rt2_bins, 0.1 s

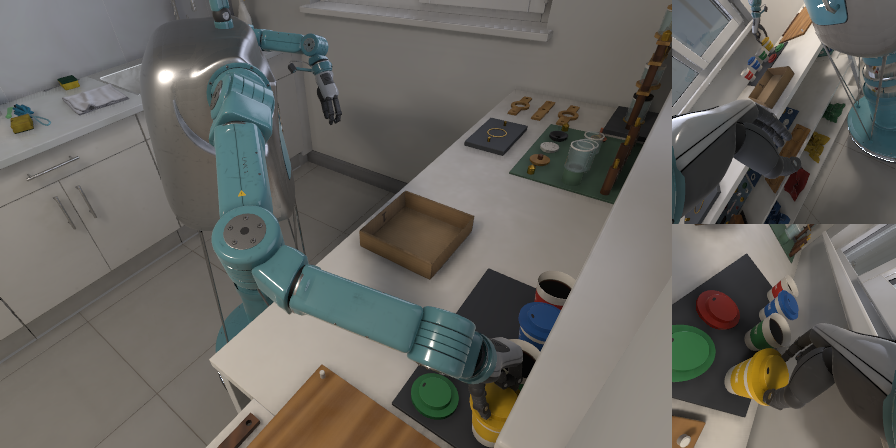R 337 -724 122, 11 -26 -96, 94 35 1, 35, tips 14 12 124, 15 80 126, 6 45 62. L 327 247 164, 0 0 -100, -18 98 0, 29, tips 15 -25 124, 21 -69 125, 4 -69 125. Base. Camera 52 -985 743, 16 76 -63, 96 -27 -7

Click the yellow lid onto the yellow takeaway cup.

0 128 128 128 128 128 128 200 128 128 128 128 128 128 128 128 128 128 128 128 128 128 128 176 128 128 128 128 128 128 128 128 128 128 128 128
